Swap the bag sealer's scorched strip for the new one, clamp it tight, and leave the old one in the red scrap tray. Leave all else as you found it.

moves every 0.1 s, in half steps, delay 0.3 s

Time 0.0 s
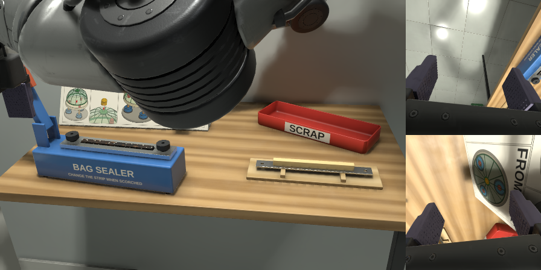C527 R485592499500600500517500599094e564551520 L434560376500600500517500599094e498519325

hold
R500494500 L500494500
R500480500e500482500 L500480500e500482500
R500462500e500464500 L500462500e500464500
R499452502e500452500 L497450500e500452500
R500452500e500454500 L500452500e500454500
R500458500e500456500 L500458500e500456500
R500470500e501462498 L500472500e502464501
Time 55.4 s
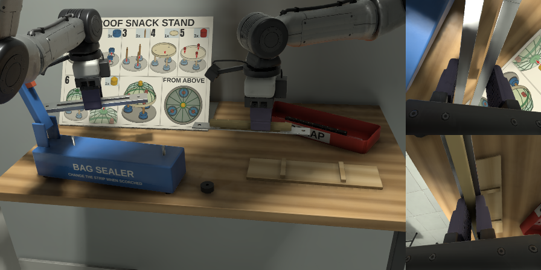C527 R526594439500600500523500597011e603540465 L435594478500600500483500599042e422543398

R388500507
R388500507500504500500
R386498507
R386498507500502502500
R388500507500502502500e392498500
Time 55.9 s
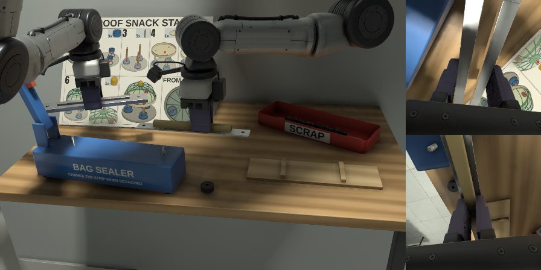C527 R496594441500600500525500597011e576549460 L435594479500600500483500599042e422543398

R396504507
R410508507
R442518504498502500500e440492514
R472524501e466498528
R494518503e488500522
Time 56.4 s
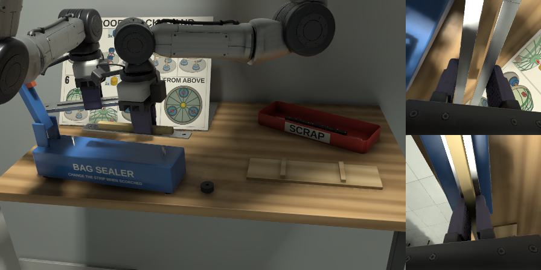C527 R468594442500600500527500596011e548549458 L435594479500600500483500599042e422543398

R500506500500500502500e497500509
R500500500
R500500500
hold
R500500500
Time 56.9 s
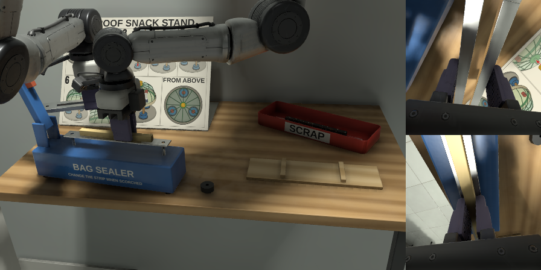C527 R459598442500600500528500596011e539548461 L435594479500600500483500599042e422542398

R500502498
R500506500
R500508500
R500508500
R500510500
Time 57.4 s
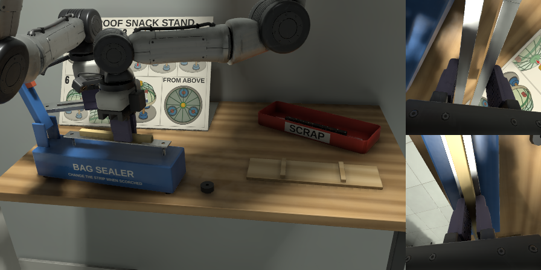C527 R459599442500600500528500596011e539548461 L435594479500600500483500599042e422543398

R498510500
R498510500
R498508500
R500508500
R500508500e497502509
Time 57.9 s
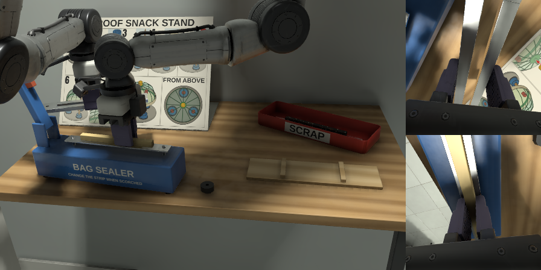C527 R459601442500600500528500596011e539548461 L435594479500600500483500599042e422543398

R500510500e494502515
R500510502e495500517
R500508500e494500515
R500506500e496500511
hold
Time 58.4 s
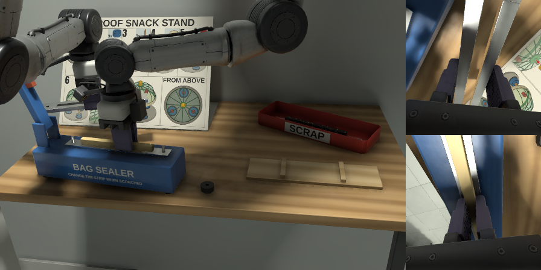C527 R459604442500600500528500596011e538548463 L435594479500600500483500599042e422543398

R502502500500500500500
hold
R502502500500500500515
hold
hold
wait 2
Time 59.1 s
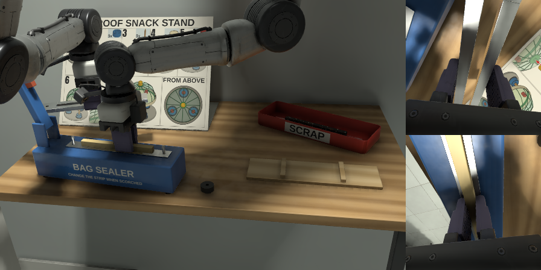C527 R459605442500600500528500596011e537548465 L435594479500600500483500599042e422543398

hold
R498496500
R498480500
R502462500
R521454492500494500500
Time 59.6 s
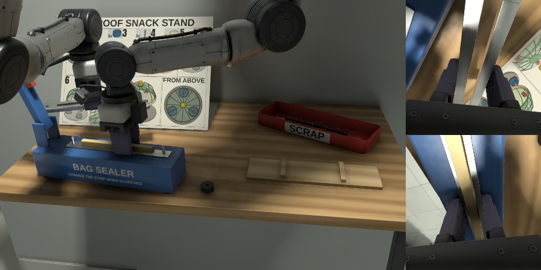C527 R460605442500600500528500596026e537548465 L435594479500600500483500599042e422543398

R544458483500488500500
R572476472500480500500
R593492464500474498522
R605500460500472498500
R607502458500472500500
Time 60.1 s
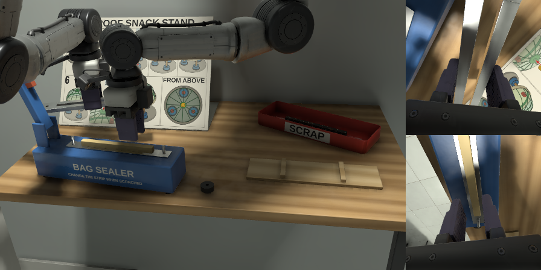C527 R465595440500600500522500597026e542549465 L435594479500600500483500599042e422543398

R601514461500474500500e576500516
R589530465500476500500
R567550475500482500500
R545562480500488500500
R525558490500492498500
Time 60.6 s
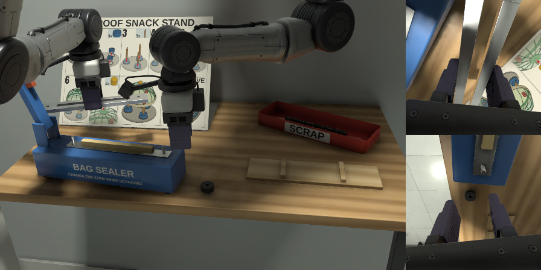C527 R491597430500600500498500600047e562551468 L436594478500600500483500599042e422543398

R513542496 L502498500
R504522499500498500500 L509498494500504500500
L520498485500510500500
L533500468500520500500
L546498458500526500500
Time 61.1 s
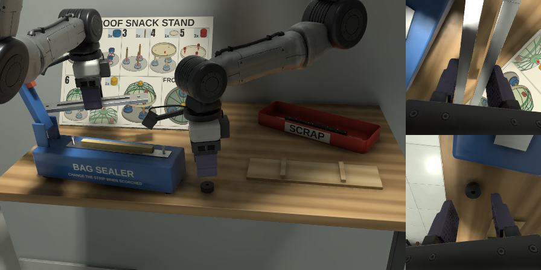C527 R500610427500600500490500599048e569550469 L436594479500600500483500599042e422543398

L558498448500532500500
L563498443500536500500e498492464
L565498440500536498500e496492466
R500500500 L559498438500534498500e496490464
L537500429500526498500e490482453
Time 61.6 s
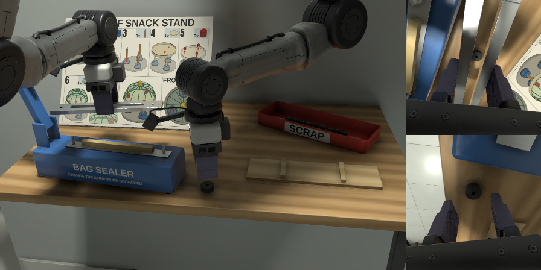C527 R500610427500600500490500599048e569550469 L447594469499600500505500600042e423542392

L512504423500516500500e480472442
L489510423
L479516435500502500500
L483524458
L491526481
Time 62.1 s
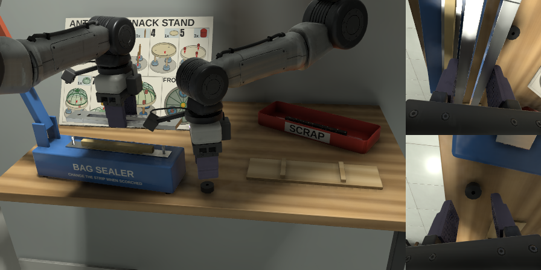C527 R500610427500600500490500599048e569550469 L457594451500600500528500596042e420538381

L499518496
L500506500
hold
hold
hold
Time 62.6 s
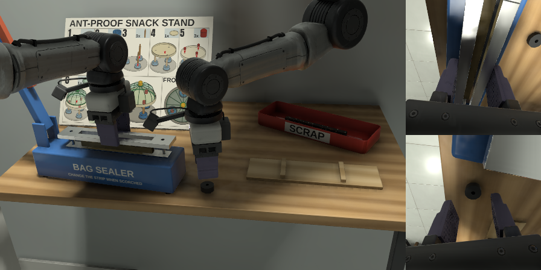C527 R501610427500600500490500599048e569550469 L454599444500600500528500596042e418533373

hold
L498500502
L498504502
L500508500
L500510500
L500510500
L498510500
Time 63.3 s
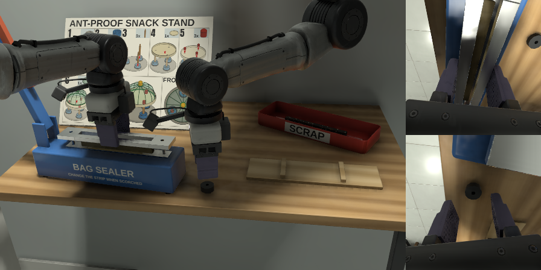C527 R500610427500600500490500599048e569550469 L454600444500600500528500596042e418533373

L500510500
L500510500
L500510500
L500510500
L500508500
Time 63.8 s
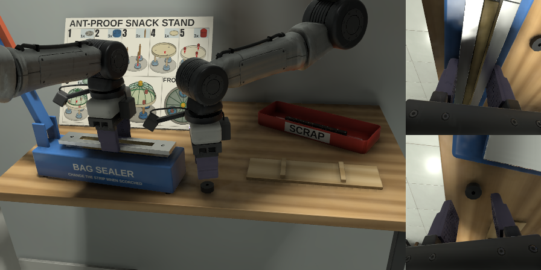C527 R500610427500600500490500599048e569550469 L454603444500600500528500596042e419534373

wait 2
L500500500
hold
L500500500500500500513
hold
L500500500
hold
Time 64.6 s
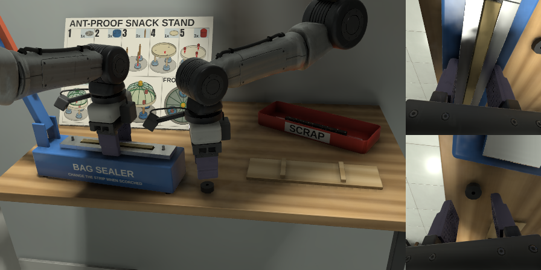C527 R500610427500600500490500599048e569550469 L454605444500600500528500596042e420534374

hold
hold
L500498500
L500482500
L498464502
L500454510500496500500
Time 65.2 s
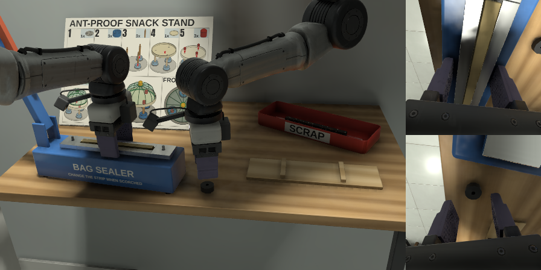C527 R500610427500600500490500599048e569550469 L454605444500600500528500596055e420534374

L502454524500488500500e498506514
L504468548500478500500
L503486568500470500494
L503498581500464500500
L504504583500462500500
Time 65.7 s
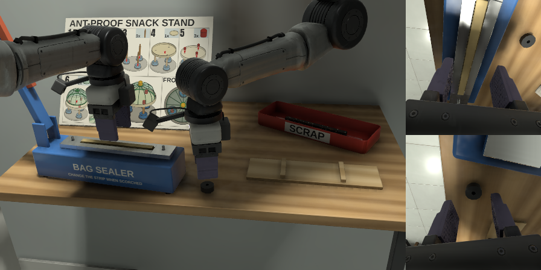C527 R500610427500600500490500599048e569550469 L454596447500600500523500597055e419534374

L503516579500464500500
L504532570500466500500
L503550552500474500500e532520547
L502560534500484500500
L499554518500492500500
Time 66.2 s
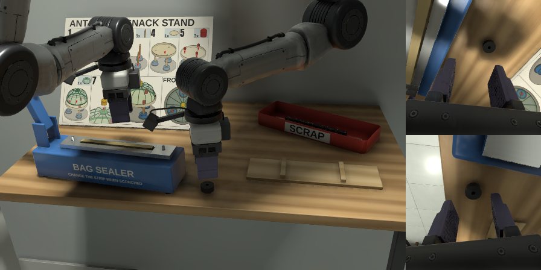C527 R500610427500600500490500599048e569550469 L454597467500600500491500600049e429543388

L502538510
L501518504502498502500
hold
L500500498500500500500
hold
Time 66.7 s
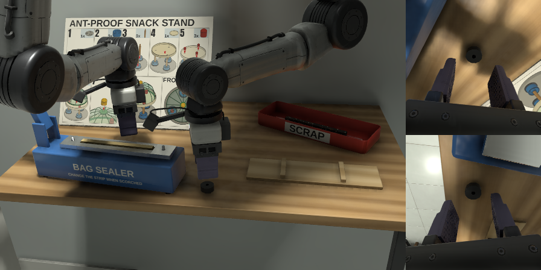C527 R500610427500600500490500599048e569550469 L455609474500600500480500598049e435547396

hold
R500516500500500500490 L500518500500500500490
R500532500 L500534500
R502540502 L502542500
R500538500 L500538500
